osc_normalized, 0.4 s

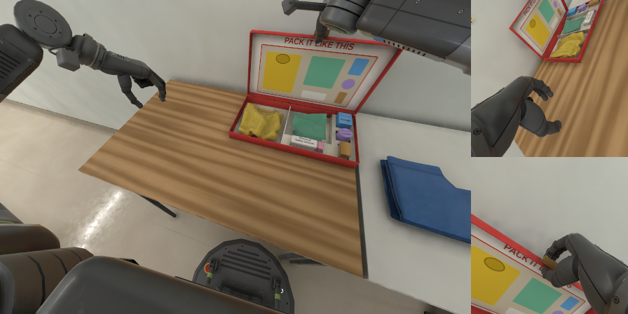R 735 -80 267, 54 -5 -84, 84 -8 54, 14, tips 16 34 123, 23 63 125, 6 63 124, -10 41 58, -21 41 52. L 484 384 164, 0 0 -100, -71 71 0, 52, tips 15 -13 124, 23 -81 126, 6 -80 125, -10 -40 66, -21 -39 60. Base. Camera 147 21 457, 53 16 -83, 24 -97 -4

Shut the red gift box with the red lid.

[-0.062, 0.005, 0.015, -0.003, 0.037, -0.001, 0.71, -0.003, -0.013, 0.004, 0.002, 0.011, 0.003, 0.000, 0.007, 0.004, 0.000, 0.000, 0.000, -0.003, 0.002, 0.002, 0.000, 0.000, 0.000, 0.000, 0.000, 0.000, -0.09, 0.000, 0.000, 0.000, 0.000, 0.000, 0.000, 0.000, 0.000, 0.000, 0.000, 0.000, 0.000, 0.000, 0.000, 0.000, 0.000, 0.000, 0.000]
